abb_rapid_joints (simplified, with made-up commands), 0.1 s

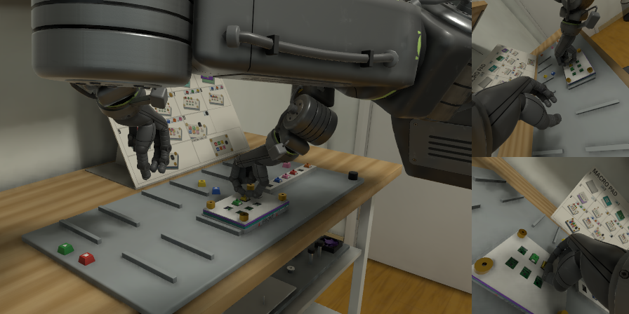R joints 103 2 -126 121 43 -78 137, 409 43 40, 10 5 -99, 99 -2 10, 0, tips 15 32 90, 16 44 92, 6 37 52, -8 34 48, -17 32 45. L joints 116 72 -123 114 118 -50 -43, 446 242 139, 0 0 -100, -33 95 0, 21, tips 13 -23 104, 20 -56 106, 5 -57 105, -9 -34 55, -18 -33 50. Torso joints 670. Base. Camera -41 673 361, 58 -76 -30, -79 -61 3
T_ROB_R: MoveAbsJ [103.0,2.1,-125.6,121.3,43.5,-78.1,136.6], v10, fine, tool0;
T_ROB_R: g_MoveTo 0.0;
T_ROB_R: Set_thumb [14.7,32.2,89.9];
T_ROB_R: Set_index [15.8,44.0,91.9];
T_ROB_R: Set_middle [5.7,37.2,52.5];
T_ROB_R: Set_ring [-7.7,34.4,48.0];
T_ROB_R: Set_little [-16.7,31.9,44.8];
T_ROB_L: MoveAbsJ [116.0,72.1,-122.7,113.8,118.5,-49.7,-42.8], v10, fine, tool0;
T_ROB_L: g_MoveTo 21.2;
T_ROB_L: Set_thumb [12.5,-22.6,104.3];
T_ROB_L: Set_index [20.2,-56.2,105.8];
T_ROB_L: Set_middle [5.0,-56.6,105.4];
T_ROB_L: Set_ring [-8.7,-33.9,55.1];
T_ROB_L: Set_little [-18.0,-33.0,49.9];
Set_torso [669.7];
Set_base [0.0,0.0,0.0];

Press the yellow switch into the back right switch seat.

T_ROB_R: MoveAbsJ [102.2,1.9,-126.1,120.7,42.8,-78.0,136.7], v40, fine, tool0;
T_ROB_R: Set_thumb [15.7,38.4,86.6];
T_ROB_R: Set_index [16.9,37.5,88.0];
T_ROB_R: Set_middle [5.7,37.2,52.4];
T_ROB_R: Set_ring [-7.9,34.5,47.7];
T_ROB_R: Set_little [-16.6,32.6,44.6];
T_ROB_L: MoveAbsJ [115.9,72.0,-122.7,113.7,118.6,-49.7,-42.9], v10, fine, tool0;
T_ROB_L: g_MoveTo 21.6;
T_ROB_L: Set_thumb [13.0,-22.5,104.3];
T_ROB_L: Set_middle [5.0,-56.5,105.4];
T_ROB_L: Set_ring [-8.7,-33.9,54.8];
T_ROB_L: Set_little [-17.4,-33.2,49.3];
